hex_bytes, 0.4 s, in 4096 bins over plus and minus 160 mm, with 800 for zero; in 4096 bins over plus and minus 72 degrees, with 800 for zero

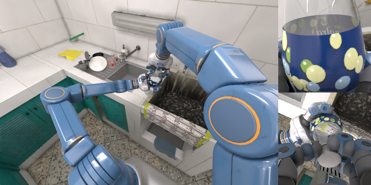R 94 334 477, -2 91 40, 98 11 -18, 9, tips 0 -14 105, 13 13 107, -29 21 106. L 106 443 515, 98 -3 20, 19 41 -89, 63, tips 0 44 116, 15 -42 117, -16 -41 117. Camera 1579, 0 73 68, 100 0 0

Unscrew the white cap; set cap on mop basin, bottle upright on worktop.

7F97F57FE80380071DFEB7FA7F48067F17FC7F580080080080080080080080080094B800800800800800800800800800
